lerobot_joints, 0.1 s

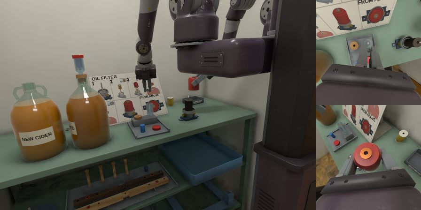R joints 13 20 77 64 -88 -47 -156, 467 -115 194, 39 66 -64, 86 -51 -1, 66. L joints 6 -5 89 69 66 13 87, 447 183 202, 38 -17 -91, -41 -91 0, 12. Torso joints 847. Base. Camera -354 499 361, 87 -40 -28, -43 -90 -6
{"right_j1.pos": 13.0, "right_j2.pos": 20.4, "right_j3.pos": 77.1, "right_j4.pos": 64.4, "right_j5.pos": -88.1, "right_j6.pos": -47.1, "right_j7.pos": -155.9, "right_grip.pos": 70, "left_j1.pos": 6.2, "left_j2.pos": -5.0, "left_j3.pos": 89.1, "left_j4.pos": 68.7, "left_j5.pos": 66.0, "left_j6.pos": 13.3, "left_j7.pos": 86.6, "left_grip.pos": 13, "t1.pos": 847.1, "forward.pos": 0.0, "left.pos": 0.0, "turn_left.pos": 0.0}

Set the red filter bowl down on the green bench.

{"right_j1.pos": 16.6, "right_j2.pos": 23.2, "right_j3.pos": 75.3, "right_j4.pos": 61.8, "right_j5.pos": -87.3, "right_j6.pos": -46.8, "right_j7.pos": -154.2, "right_grip.pos": 62, "left_j1.pos": 6.2, "left_j2.pos": -5.0, "left_j3.pos": 89.1, "left_j4.pos": 68.7, "left_j5.pos": 66.0, "left_j6.pos": 13.3, "left_j7.pos": 86.6, "left_grip.pos": 9, "t1.pos": 847.1, "forward.pos": 0.0, "left.pos": 0.0, "turn_left.pos": 0.0}
